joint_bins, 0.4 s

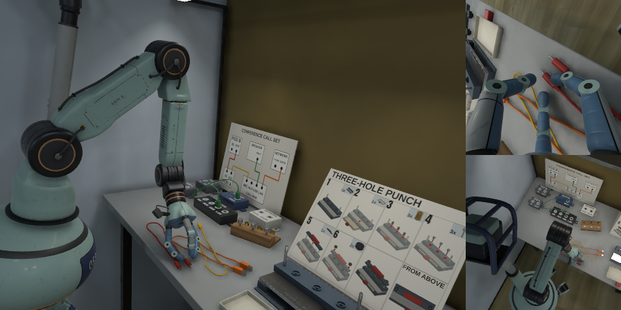R joints -28 38 135 -82 49 1, 316 -6 29, 23 -67 -71, -24 67 -70, 26, tips 0 -21 147, 18 10 146, -18 10 147. Torso joints 257. Base. Camera 242 -911 539, 19 95 -23, 98 -18 7

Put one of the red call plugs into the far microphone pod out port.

130 135 126 122 127 135 46 128 128 128 128 129 128 128 128 128 128 128 128 128
